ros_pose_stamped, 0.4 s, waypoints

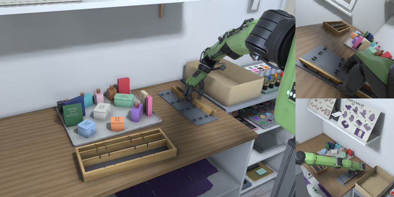R -52 -653 37, -1 8 -100, 99 11 0, 40, tips 15 19 124, 23 74 125, 6 74 125, -10 40 66. Base. Camera 605 319 662, -34 -81 -48, -93 38 2
pose: {position: {x: -0.0525, y: -0.6533, z: 0.0375}, orientation: {x: -0.667, y: -0.744, z: -0.027, w: 0.032}}
gripper: {position: 0.0400}
thumb: {thumb_x: 0.0148, thumb_y: 0.0192, thumb_z: 0.1242}
index: {index_x: 0.0235, index_y: 0.0743, index_z: 0.1255}
middle: {middle_x: 0.0063, middle_y: 0.0740, middle_z: 0.1253}
ring: {ring_x: -0.0104, ring_y: 0.0401, ring_z: 0.0660}
base: {forward: 0.0000, left: 0.0000, turn_left: 0.000}

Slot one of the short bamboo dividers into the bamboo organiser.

pose: {position: {x: -0.0524, y: -0.6542, z: 0.0311}, orientation: {x: -0.666, y: -0.745, z: -0.029, w: 0.032}}
thumb: {thumb_x: 0.0149, thumb_y: 0.0192, thumb_z: 0.1242}
index: {index_x: 0.0235, index_y: 0.0744, index_z: 0.1254}
middle: {middle_x: 0.0063, middle_y: 0.0741, middle_z: 0.1252}
ring: {ring_x: -0.0104, ring_y: 0.0401, ring_z: 0.0659}
base: {forward: 0.0003, left: 0.0000, turn_left: -0.001}
